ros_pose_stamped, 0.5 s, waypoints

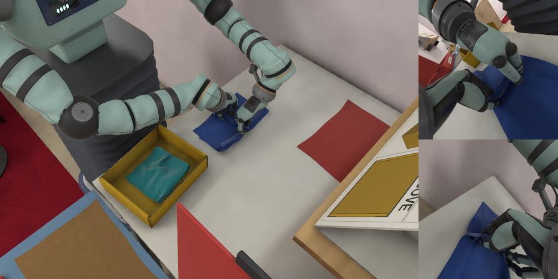R 376 185 14, 0 1 -100, 13 99 1, 1, tips 11 28 104, 18 41 105, 4 44 105. L 447 181 15, 0 -1 -100, 7 100 -1, 4, tips 14 -26 105, 18 -41 105, 3 -44 106. Base. Camera 773 -317 780, -40 43 -81, 74 67 -1
right_pose: {position: {x: 0.3755, y: 0.1847, z: 0.0139}, orientation: {x: -0.065, y: -0.998, z: -0.003, w: 0.001}}
right_gripper: {position: 0.0014}
right_thumb: {thumb_x: 0.0113, thumb_y: 0.0284, thumb_z: 0.1042}
right_index: {index_x: 0.0179, index_y: 0.0409, index_z: 0.1051}
right_middle: {middle_x: 0.0040, middle_y: 0.0438, middle_z: 0.1048}
left_pose: {position: {x: 0.4467, y: 0.1815, z: 0.0147}, orientation: {x: 0.033, y: 0.999, z: -0.007, w: 0.001}}
left_gripper: {position: 0.0038}
left_thumb: {thumb_x: 0.0136, thumb_y: -0.0257, thumb_z: 0.1051}
left_index: {index_x: 0.0176, index_y: -0.0406, index_z: 0.1050}
left_middle: {middle_x: 0.0029, middle_y: -0.0435, middle_z: 0.1059}
base: {forward: 0.0000, left: 0.0000, turn_left: 0.000}

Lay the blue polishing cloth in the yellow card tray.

right_pose: {position: {x: 0.3757, y: 0.1849, z: 0.0357}, orientation: {x: -0.065, y: -0.998, z: -0.004, w: 0.001}}
right_gripper: {position: 0.0000}
right_thumb: {thumb_x: 0.0136, thumb_y: 0.0450, thumb_z: 0.0995}
right_index: {index_x: 0.0165, index_y: 0.0309, index_z: 0.1011}
right_middle: {middle_x: 0.0040, middle_y: 0.0398, middle_z: 0.1028}
left_pose: {position: {x: 0.4471, y: 0.1823, z: 0.0354}, orientation: {x: 0.032, y: 0.999, z: -0.007, w: 0.001}}
left_gripper: {position: 0.0000}
left_thumb: {thumb_x: 0.0143, thumb_y: -0.0437, thumb_z: 0.1000}
left_index: {index_x: 0.0166, index_y: -0.0316, index_z: 0.1010}
left_middle: {middle_x: 0.0042, middle_y: -0.0365, middle_z: 0.1031}
base: {forward: 0.0002, left: 0.0000, turn_left: 0.000}
